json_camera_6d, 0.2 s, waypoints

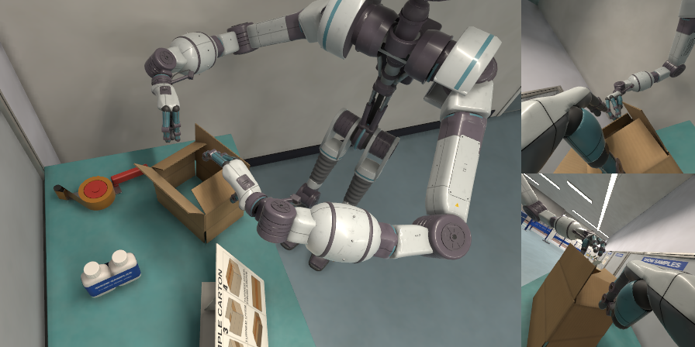R -283 -120 1213, 1 95 31, 23 30 -93, 0, tips 19 61 145, 34 58 154, 4 61 154. L -108 11 1079, -51 5 86, 43 88 21, 119, tips 21 14 152, 30 -130 153, 6 -130 155. Base. Camera 1137, 11 -60 -79
{"right": {"position": [-0.283, -0.120, 1.213], "rotation": [0.973, -0.082, 0.218, 0.232, 0.296, -0.927], "gripper": 0.000, "thumb": [0.019, 0.061, 0.145], "index": [0.034, 0.058, 0.154], "middle": [0.004, 0.061, 0.154]}, "left": {"position": [-0.108, 0.011, 1.079], "rotation": [0.748, -0.474, 0.464, 0.430, 0.879, 0.205], "gripper": 0.119, "thumb": [0.021, 0.014, 0.152], "index": [0.030, -0.130, 0.153], "middle": [0.006, -0.130, 0.155]}, "base": [0.000, 0.000, 0.000]}

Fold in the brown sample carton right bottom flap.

{"right": {"position": [-0.292, -0.110, 1.188], "rotation": [0.959, -0.131, 0.252, 0.280, 0.289, -0.915], "gripper": 0.000, "thumb": [0.016, 0.050, 0.149], "index": [0.036, 0.066, 0.155], "middle": [0.004, 0.065, 0.156]}, "left": {"position": [-0.111, -0.002, 1.079], "rotation": [0.701, -0.520, 0.488, 0.493, 0.848, 0.195], "gripper": 0.119, "thumb": [0.022, 0.013, 0.152], "index": [0.030, -0.131, 0.153], "middle": [0.006, -0.130, 0.155]}, "base": [0.000, 0.000, 0.000]}
